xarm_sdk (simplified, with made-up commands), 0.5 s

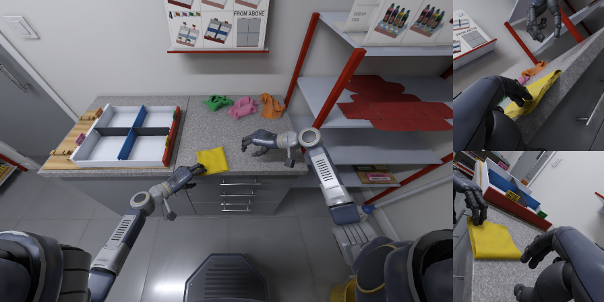R 529 -96 92, 16 36 -92, 38 83 40, 30, tips 15 25 124, 24 69 125, 6 69 126, -10 40 66, -22 39 60. L 466 123 -13, 48 -47 -74, -52 52 -68, 70, tips 15 -5 125, 23 -90 125, 6 -90 125, -10 -40 66, -22 -39 60. Base. Head 0 52. Camera 108 0 636, 61 0 -79, 0 -100 0
right.set_servo_cartesian([528.8, -96.0, 92.2, 156.5, -0.1, 155.4])
right.set_gripper_position(263)
right.move_thumb(14.7, 24.6, 124.3)
right.move_index(23.6, 69.4, 125.3)
right.move_middle(6.3, 69.2, 125.6)
right.move_ring(-9.9, 40.2, 66.2)
right.move_little(-21.6, 39.4, 59.9)
left.set_servo_cartesian([466.1, 122.7, -12.6, -137.4, 0.2, -134.8])
left.set_gripper_position(622)
left.move_thumb(14.6, -4.6, 124.7)
left.move_index(23.5, -89.8, 125.4)
left.move_middle(6.2, -89.8, 125.3)
left.move_ring(-9.7, -40.2, 65.9)
left.move_little(-21.6, -39.2, 59.8)
base.move(0.0, 0.0, 0.0)
head.move(0.0, 52.0)

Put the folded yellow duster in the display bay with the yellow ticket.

right.set_servo_cartesian([528.8, -95.9, 92.2, 156.5, -0.1, 155.4])
right.set_gripper_position(264)
right.move_thumb(14.9, 25.1, 124.4)
right.move_middle(6.3, 68.5, 125.5)
right.move_ring(-10.2, 40.2, 66.3)
right.move_little(-21.4, 39.4, 60.1)
left.set_servo_cartesian([470.2, 116.8, 0.3, -137.1, -0.1, -135.3])
left.set_gripper_position(332)
left.move_thumb(14.7, -20.2, 124.8)
left.move_index(23.5, -70.5, 125.5)
left.move_middle(6.2, -70.2, 125.4)
left.move_little(-21.2, -39.1, 59.7)
base.move(-0.2, 0.1, 0.0)
